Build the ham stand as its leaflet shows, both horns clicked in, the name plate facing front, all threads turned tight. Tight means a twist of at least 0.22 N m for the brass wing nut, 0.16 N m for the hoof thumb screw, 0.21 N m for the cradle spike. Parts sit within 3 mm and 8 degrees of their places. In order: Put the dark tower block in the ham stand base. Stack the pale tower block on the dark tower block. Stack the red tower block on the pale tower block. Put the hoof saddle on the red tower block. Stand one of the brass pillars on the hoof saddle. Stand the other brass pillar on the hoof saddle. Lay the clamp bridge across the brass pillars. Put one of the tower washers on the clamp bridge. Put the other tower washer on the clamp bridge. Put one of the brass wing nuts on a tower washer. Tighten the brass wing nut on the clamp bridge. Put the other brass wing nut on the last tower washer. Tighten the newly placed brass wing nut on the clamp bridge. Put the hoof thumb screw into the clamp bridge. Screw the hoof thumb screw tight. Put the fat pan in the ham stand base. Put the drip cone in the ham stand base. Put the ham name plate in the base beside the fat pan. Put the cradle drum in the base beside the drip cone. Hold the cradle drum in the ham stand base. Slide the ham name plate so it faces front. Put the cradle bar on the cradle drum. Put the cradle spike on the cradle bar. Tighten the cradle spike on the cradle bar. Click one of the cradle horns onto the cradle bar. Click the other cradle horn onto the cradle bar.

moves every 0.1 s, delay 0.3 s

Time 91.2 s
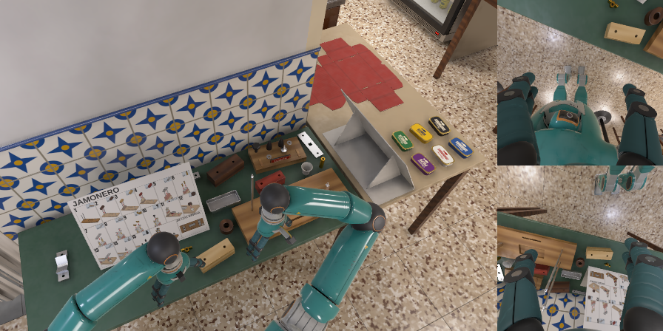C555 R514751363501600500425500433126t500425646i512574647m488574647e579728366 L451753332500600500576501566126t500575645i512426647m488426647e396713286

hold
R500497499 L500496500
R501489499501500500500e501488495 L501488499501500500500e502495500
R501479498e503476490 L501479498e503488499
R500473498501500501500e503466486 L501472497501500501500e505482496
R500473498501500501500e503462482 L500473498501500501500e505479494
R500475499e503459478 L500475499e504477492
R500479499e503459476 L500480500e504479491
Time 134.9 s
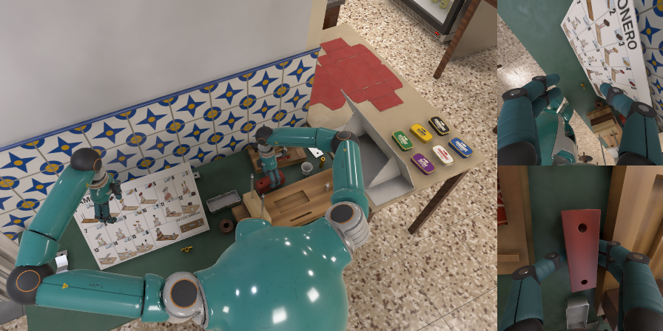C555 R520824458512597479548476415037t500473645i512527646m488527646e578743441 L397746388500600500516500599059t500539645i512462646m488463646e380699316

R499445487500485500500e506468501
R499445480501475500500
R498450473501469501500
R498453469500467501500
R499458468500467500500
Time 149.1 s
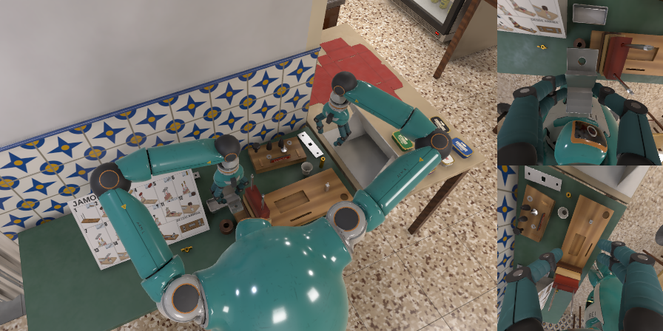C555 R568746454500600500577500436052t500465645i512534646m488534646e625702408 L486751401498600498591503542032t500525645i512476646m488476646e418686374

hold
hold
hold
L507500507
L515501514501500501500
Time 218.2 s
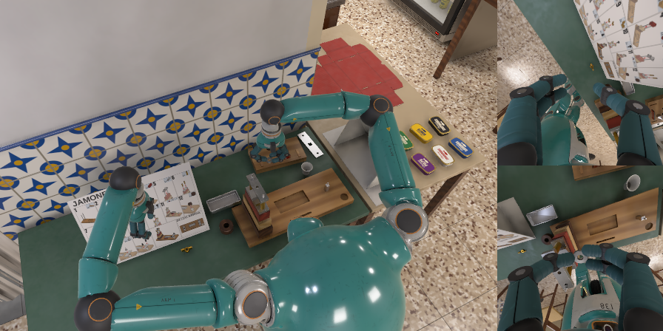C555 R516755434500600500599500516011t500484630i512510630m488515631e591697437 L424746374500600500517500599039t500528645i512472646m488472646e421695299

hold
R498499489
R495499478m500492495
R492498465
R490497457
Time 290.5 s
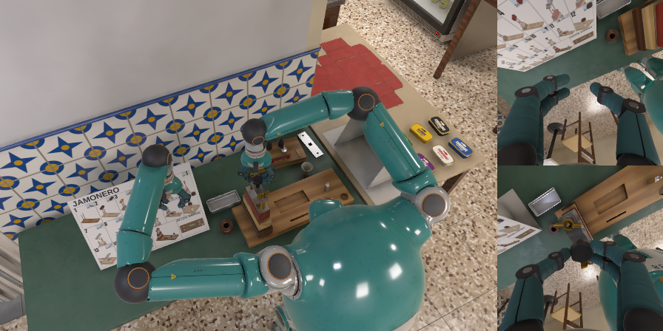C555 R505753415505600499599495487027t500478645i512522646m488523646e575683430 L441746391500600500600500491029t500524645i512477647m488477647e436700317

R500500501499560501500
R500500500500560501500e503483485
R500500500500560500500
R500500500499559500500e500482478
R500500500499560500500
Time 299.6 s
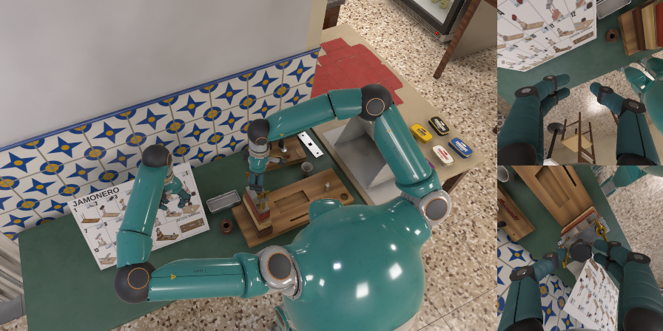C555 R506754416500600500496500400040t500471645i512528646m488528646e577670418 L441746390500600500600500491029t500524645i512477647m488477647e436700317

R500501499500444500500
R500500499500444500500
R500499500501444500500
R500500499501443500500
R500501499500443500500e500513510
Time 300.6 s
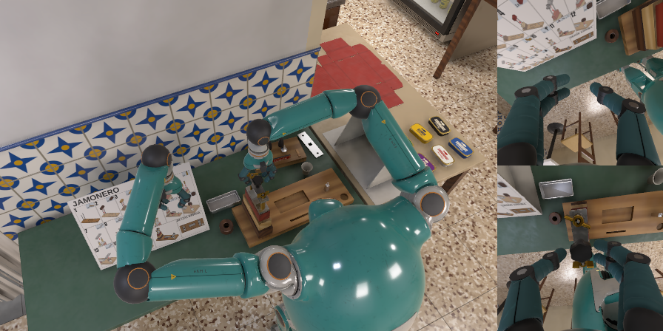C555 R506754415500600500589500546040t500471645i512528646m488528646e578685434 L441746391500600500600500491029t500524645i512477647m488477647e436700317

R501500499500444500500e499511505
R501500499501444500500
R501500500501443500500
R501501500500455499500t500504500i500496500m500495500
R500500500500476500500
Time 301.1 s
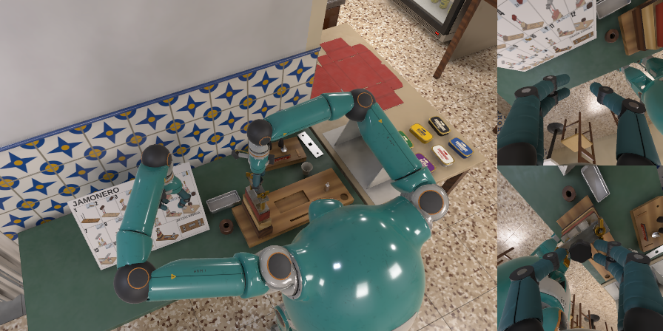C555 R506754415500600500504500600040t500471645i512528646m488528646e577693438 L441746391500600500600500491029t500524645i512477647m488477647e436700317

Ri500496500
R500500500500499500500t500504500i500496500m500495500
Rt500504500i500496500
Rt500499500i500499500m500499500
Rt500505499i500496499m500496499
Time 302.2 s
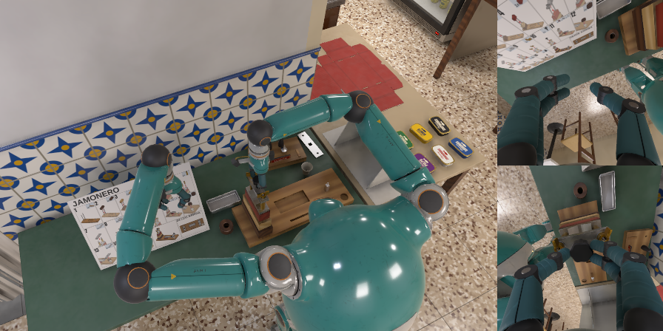C555 R506754415500600500485500599028t500477645i512523646m488522646e577695439 L441746391500600500600500491029t500524645i512477647m488477647e436700317

R499499501500557500500t500515495e501484491
R499499501500557500500
R499499501500556500500
R500499502499557501500
R500499502499557501500
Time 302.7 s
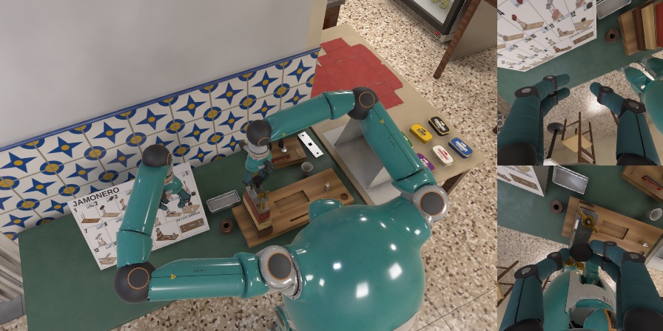C555 R506754415500600500577500564027t500477645i512522646m488521646e577688435 L441746390500600500600500491029t500524645i512477647m488477647e436700317

R500499502500556500500e500484487
R500499502500557500500
R500499502500557500500
R501499502499556500500
R501499501499557500500e500484484
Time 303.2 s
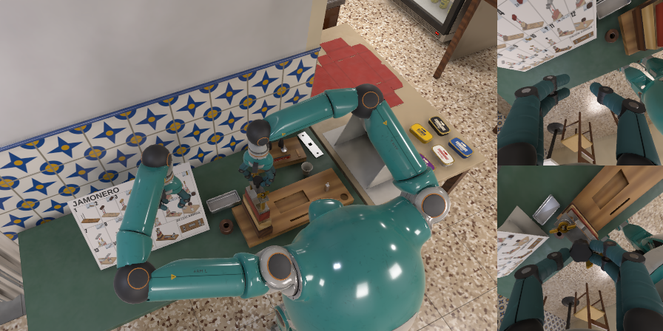C555 R506754415500600500594500465027t500477645i512522646m488521646e578681430 L441746390500600500600500491029t500524645i512477647m488477647e436700317

R501499501499556500500
R501499501500556500500
R501499500500556500500
R501499500499557500500
R501499499499557500500
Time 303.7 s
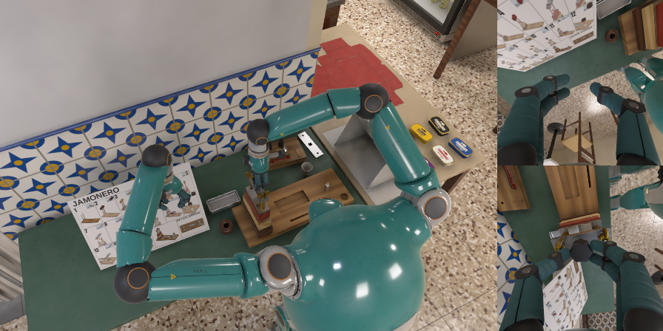C555 R506754415500600499518499402027t500477645i512522646m488521646e578673423 L441746391500600500600500491029t500524645i512477647m488477647e436700317

R501499499499555500500e495487476
R501498499499555500500
R500498498499556500500
R500498498500545500500t500507497i500494498m500494498
R500498498500524501500t500501500i500500501m500499500
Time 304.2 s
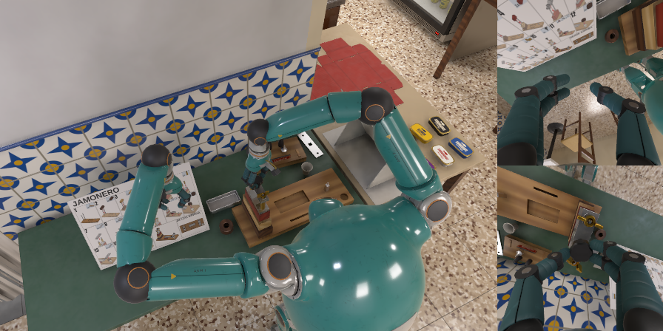C555 R506754416500600499424500435027t500477645i512522646m488521646e576666412 L441746391500600500600500491029t500524645i512477647m488477647e436700317

Rt500499500i500502500m500502500
R500499499500501500500t500498500i500503500m500503500
Rt500497500i500504500m500504500
Ri500504500
Rt500498500
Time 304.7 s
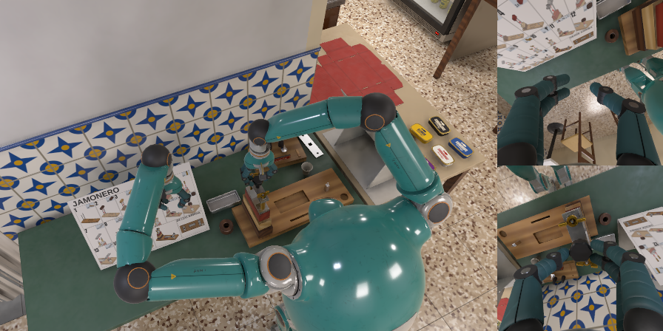C555 R506754415499600500402499483031t500475645i512524647m488523647e574663404 L441746391500600500600500491029t500524645i512477647m488477647e436700317

Rm500503500
R500500500500487500500t500499500
R500500501500465500500t500499500
R500500502501450500500t500499500
R500500501501445500500
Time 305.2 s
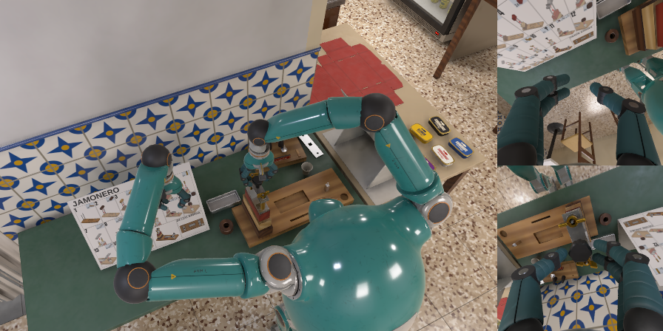C555 R506754415500600500402500480038t500472645i512528647m488527647e574663403 L441746391500600500600500491029t500524645i512477647m488477647e436700317

R500500500501445500500
R500500500501445500500
R500500501501444500500
R499500501501443499500
R499500500501443499500
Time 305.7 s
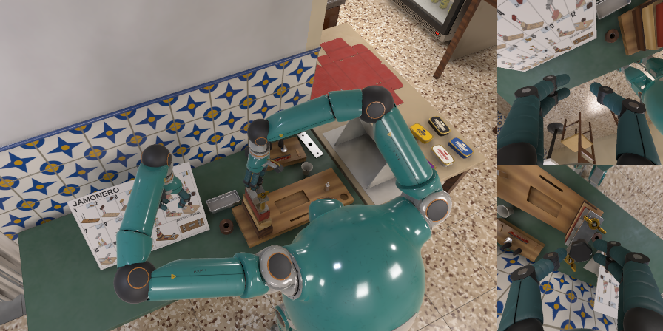C555 R506754415500600500457500410040t500471645i512528647m488528647e576667414 L441746391500600500600500491029t500524645i512477647m488477647e436700317

R499500500500444500500
R500500499500444500500e500513514
R500501500501444500500
R500500499501444500500
R500500499500445500500
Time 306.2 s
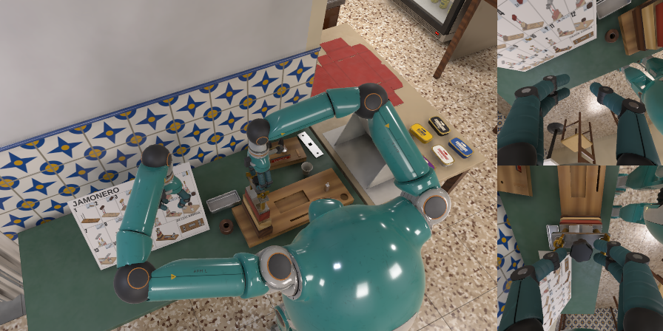C555 R506754416500600499557500418040t500471645i512528647m488528647e578675425 L441746391500600500600500491029t500524645i512477647m488477647e436700317

R500500500500444500500
R500500500501445500500e499512509
R500500499501444500500
R500500498500444500500
R500501499500444500500
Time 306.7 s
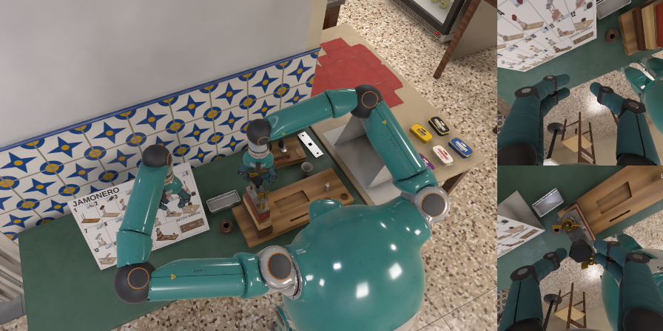C555 R506754415500600500600500507040t500471645i512528647m488528647e578683432 L441746391500600500600500491029t500524645i512477647m488477647e436700317

R501501500501443500500e500512507
R501500500501444500500
R501499499500444500500
R501501499500444500500
R501501500500444500500e499510505
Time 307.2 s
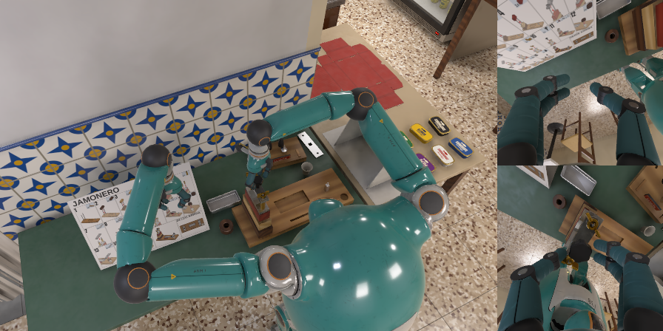C555 R506754415500600500544500590040t500471645i512528647m488528647e578690437 L441746391500600500600500491029t500524645i512477647m488477647e436700317

R501500500500455500500t500505500i500495500m500495500
R500500500500476500500
R500500500i500495500m500495500
Ri500499500m500498500
Rt500503499i500496499m500497499
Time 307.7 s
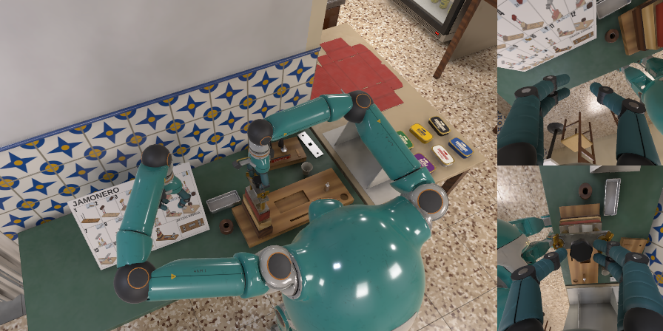C555 R506754415500600499456500590036t500473645i512526647m488526647e577696440 L441746391500600500600500491029t500524645i512477647m488477647e436700317

Rt500507498i500493498m500495498
Ri500494498
R500500500500512500500t500508498i500493498m500494499
R500500500500534500500t500509497i500492497m500494498
R499500500500550500500
R499500500500556500500t500511497i500491498m500492498
R499499500500556500500
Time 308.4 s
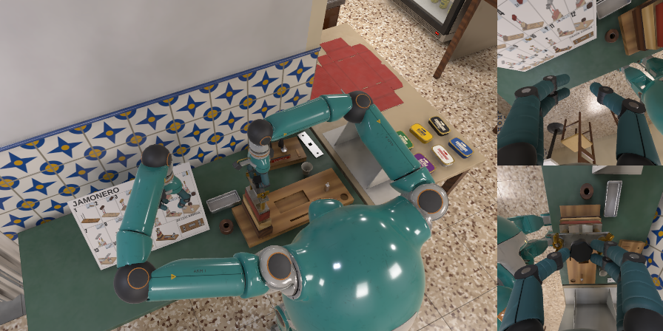C555 R506754415500600499460501592029t500477645i512523646m488522646e577696440 L441746391500600500600500491029t500524645i512477647m488477647e436700317

R499499501500557500500i500490497e501485492
R499499501499557500500i500491498
R499499501499557500500t500512496i500490497
R499499502500557500500t500513495i500489497m500491497e501485490
R500499502500556500500t500515495i500488497m500490497
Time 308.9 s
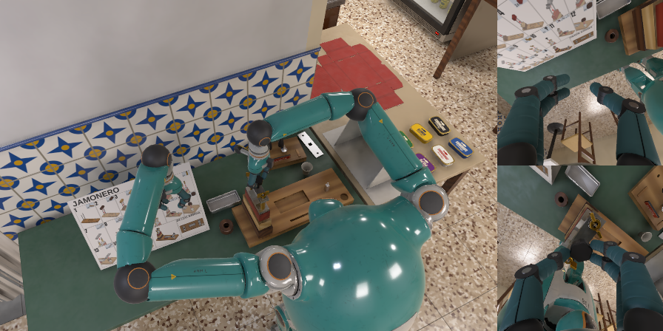C555 R506754415500600500554500584028t500477645i512523646m488522646e577690437 L441746391500600500600500491029t500524645i512477647m488477647e436700317

R500499502500557500500t500516494i500488496m500489497
R500499502499557500500
R500499502500556500500e501484487
R501499502500556500500
R501499502500556500500
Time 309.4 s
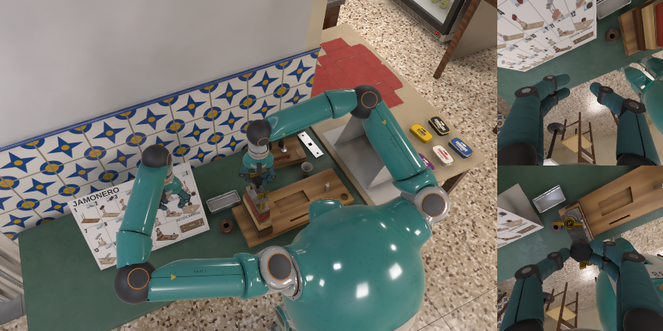C555 R506754415500600500600500495028t500477645i512522646m488521646e578683432 L441746390500600500600500491029t500524645i512477647m488477647e436700317

R501499502499557500500
R502499501499557500500e499483482
R502499501500557500500
R502499500500557500500
R502498500499556500500
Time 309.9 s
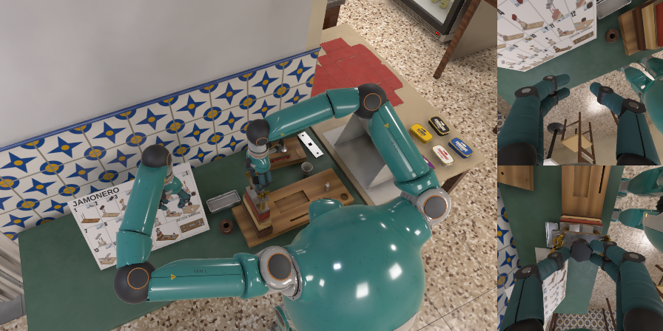C555 R506754415500600500546500411028t500477645i512522646m488521646e578675425 L441746390500600500600500491029t500524645i512477647m488477647e436700317

R502499500499556500500
R501499499499556500500
R501498498499556500500
R501498498499556500500t500512496i500489497m500491497
R500498498500544500500t500506498i500494498m500495498
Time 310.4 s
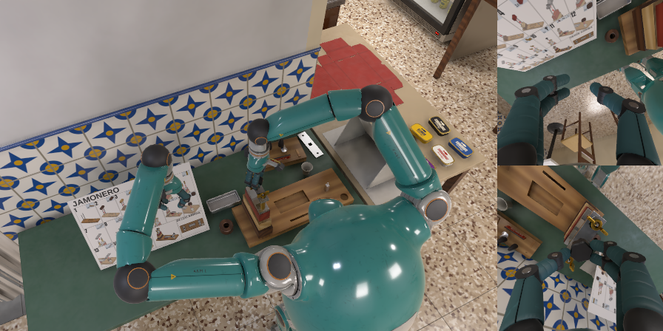C555 R506754416500600500438500422027t500478645i512523646m488522646e576667413 L441746391500600500600500491029t500524645i512477647m488477647e436700317

R500498498500524500500t500501500i500499500m500499500
Rt500499500i500502500m500501500
R500499499t500498500i500503500m500503500
R500499499500500500500t500497500i500504500m500504500
R500500500m500504500
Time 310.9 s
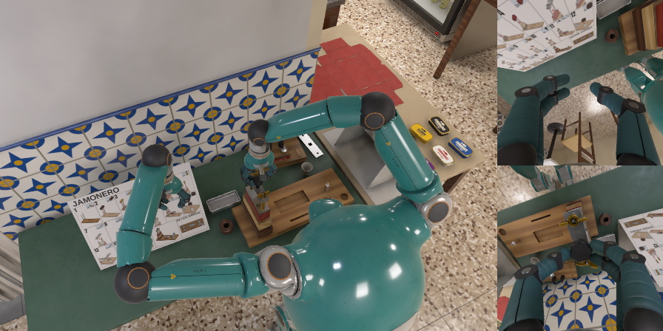C555 R507754415500600500402500482029t500476645i512523647m488522647e574664405 L441746391500600500600500491029t500524645i512477647m488477647e436700317

hold
Rt500498500i500502500m500502500
hold
Rm500501500
R500501500t500499500
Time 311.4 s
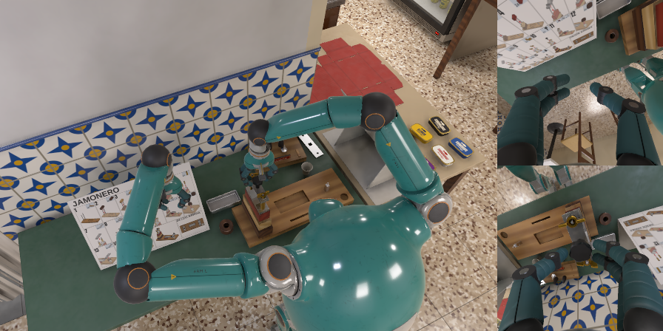C555 R506754415500600500401500484037t500473645i512527647m488527647e574663404 L441746390500600500600500491029t500524645i512477647m488477647e436700317

hold
hold
hold
R500499501500476500500
R500499501500451500500
R500500501501441500500
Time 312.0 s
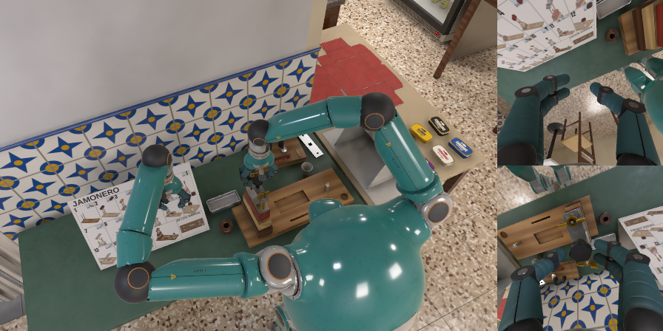C555 R506754415500600500401500484040t500471645i512528647m488528647e574664405 L441746391500600500600500491029t500524645i512477647m488477647e436700317

R500500501501441500500
R499500500501441500500
R499500501501441500500
R499500500501441500500e502513518
R500500500501442500500
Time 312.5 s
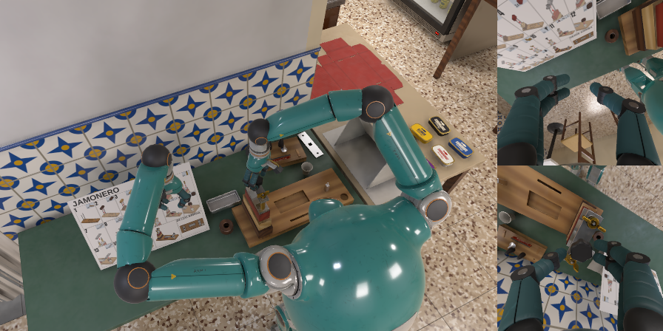C555 R506754416500600500451500413040t500471645i512528647m488528647e577668415 L441746391500600500600500491029t500524645i512477647m488477647e436700317

R500500500501441500500
R500501500501441499500
R499500500501441500500
R499500499500441500500e500514513
R500500499500440500500
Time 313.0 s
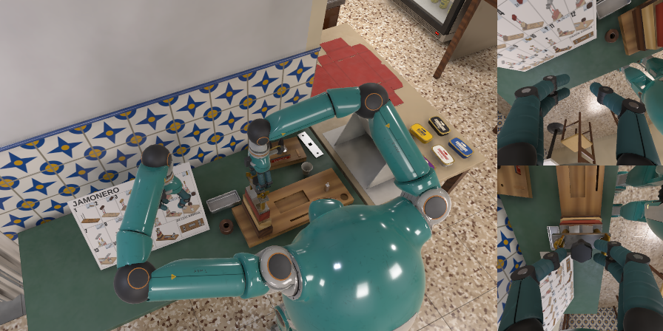C555 R506754416500600500555500417040t500471645i512528647m488528647e578675425 L441746390500600500600500491029t500524645i512477647m488477647e436700317

R500501499501441500500
R500500499501441500500
R501500499501441500500
R501500499501442500500e499512507
R501500500501441500500
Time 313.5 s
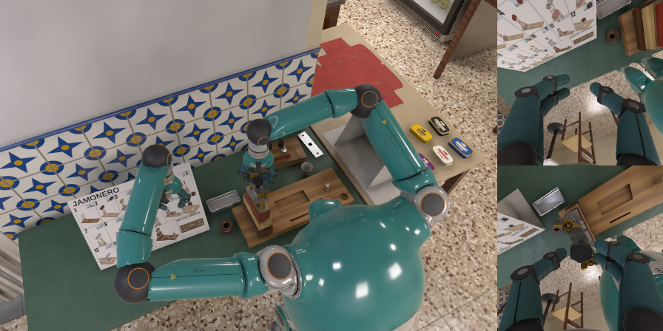C555 R506754415500600500599500511040t500471645i512528647m488528647e578683433 L441746391500600500600500491029t500524645i512477647m488477647e436700317

R500500499500441500500
R501501500500441499500
R501501500501441500500e499511505
R501500500500445500500t500504500i500495500m500495500
R501500500500464500500t500508500i500492500m500492500
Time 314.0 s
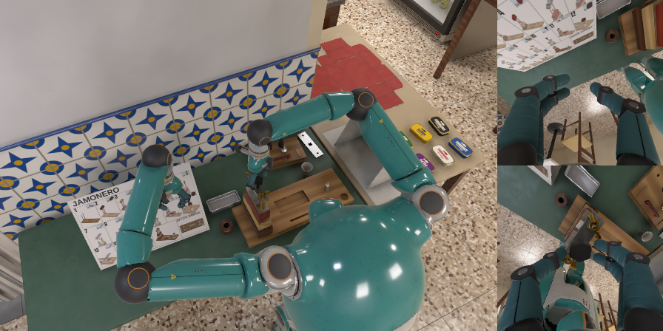C555 R506754415500600500536500593040t500471645i512528647m488528647e578691437 L441746390500600500600500491029t500524645i512477647m488477647e436700317

R500501500500485500500t500505499i500496499m500496499
Rt500502500i500497500m500497500
Ri500499500m500498500
Rt500508498i500494499m500494499
Rt500514496i500490497m500490497
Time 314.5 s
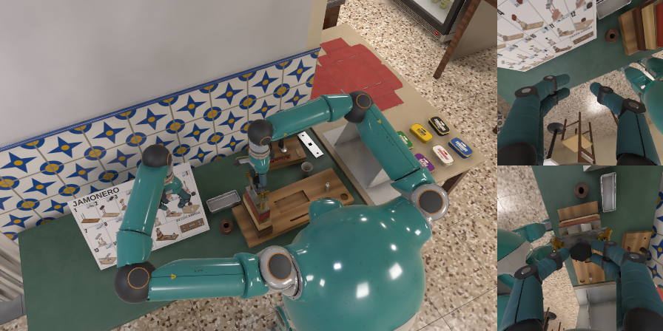C555 R506754415500600500471500596031t500475645i512524647m488522646e577696440 L441746391500600500600500491029t500524645i512477647m488477647e436700317

Rt500518494i500487496m500488496
hold
Ri500487496m500488496
R499499500
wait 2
R499499500500525500500
R499499500500550500500
R499499500500559500500
R498499501499561500500e501484492
R498499501499560500500
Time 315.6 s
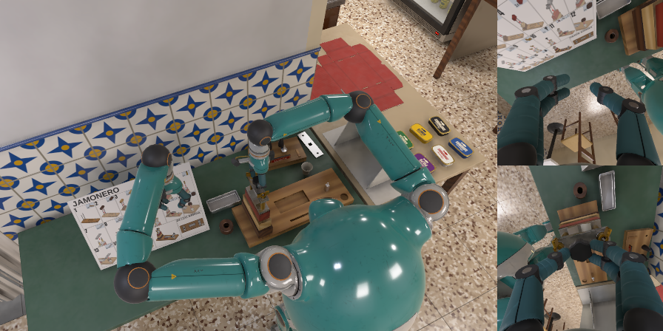C555 R506754415500600500495500600027t500477645i512522646m488520646e577694439 L441746391500600500600500491029t500524645i512477647m488477647e436700317

R499499501500561500500
R499499502500561500500
R499499502500561500500
R499498503500561500500e501483489
R500498503500561501500
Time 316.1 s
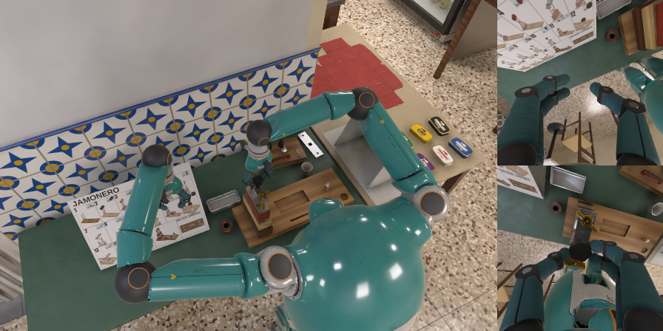C555 R506754415500600500581500558027t500477645i512522646m488520646e578688435 L441746390500600500600500491029t500524645i512477647m488477647e436700317

R500498503500561501500
R500498503499561500500
R501498503499561500500e500483484
R501498502500561500500
R501498502500560500500
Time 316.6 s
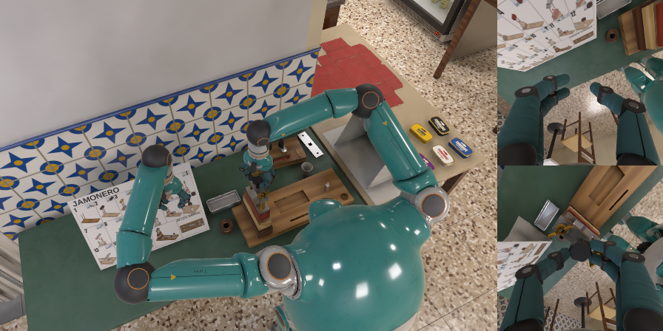C555 R506754415500600500588500452027t500477645i512522646m488520646e578680430 L441746390500600500600500491029t500524645i512477647m488477647e436700317

R502498502499561500500
R502498501499561500500
R502498500499560500500e497483475
R502498499500561500500
R501498499500558500500
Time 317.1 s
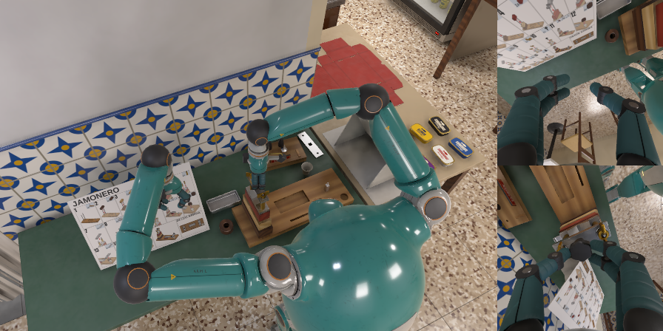C555 R506754416500600500494500400027t500477645i512522647m488521646e577672421 L441746390500600500600500491029t500524645i512477647m488477647e436700317

R501498499499546500500
R501498499499531500500
R500498499500516501500
R499498500500506500500
hold
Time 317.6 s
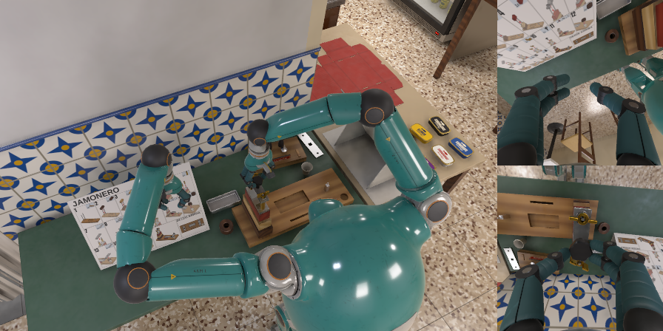C555 R506754416500600500412500453027t500477645i512522647m488521646e575665409 L441746391500600500600500491029t500524645i512477647m488477647e436700317

hold
Rt500512496i500491497m500490497
R500498500t500504499i500497499m500497499
Rt500499500i500501500m500501500
Rt500498500i500502500m500502500
Rt500497500i500503500m500504500
Rt500497500i500504500m500505500
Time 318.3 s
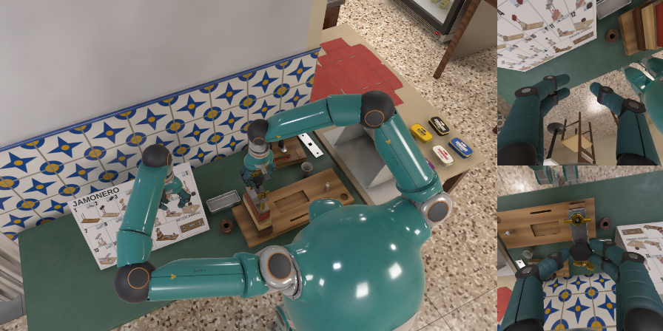C555 R506754416500600500406500465028t500477646i512522647m488521647e575665407 L441746391500600500600500491029t500524645i512477647m488477647e436700317

Rt500494500i500506500m500507500
Rt500496500
hold
hold
hold
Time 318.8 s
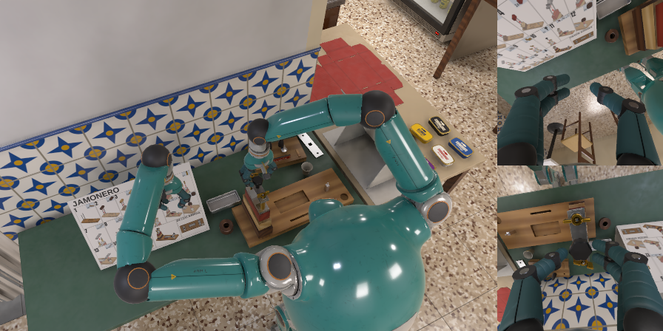C555 R506754416500600500406500466038t500472646i512527647m488527647e575664407 L441746391500600500600500491029t500524645i512477647m488477647e436700317

R500499500
R500498500
hold
hold
hold
R501487500 L506507509500504500500t500509500i500492500m500492500
